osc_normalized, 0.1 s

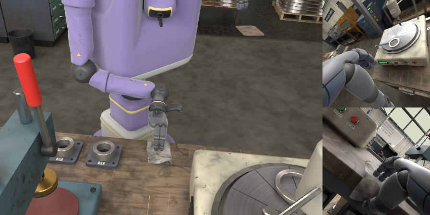R 419 -207 -4, 38 -37 -85, 59 -61 53, 56, tips 17 5 105, 26 76 106, 7 76 106. L 475 -44 477, -1 0 -100, -100 0 1, 83, tips 17 11 104, 26 -92 107, 7 -92 107. Camera 1016 -769 718, -60 56 -57, 65 76 6

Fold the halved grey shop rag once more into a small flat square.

[0.006, -0.003, -0.008, -0.001, -0.001, -0.007, -0.50, 0.000, -0.007, 0.000, 0.000, 0.007, 0.000, 0.000, 0.010, 0.000, 0.000, 0.000, 0.000, 0.000, 0.000, 0.000, -1.00, 0.000, 0.000, 0.000, 0.000, 0.000, 0.000, 0.000, 0.000, 0.000]
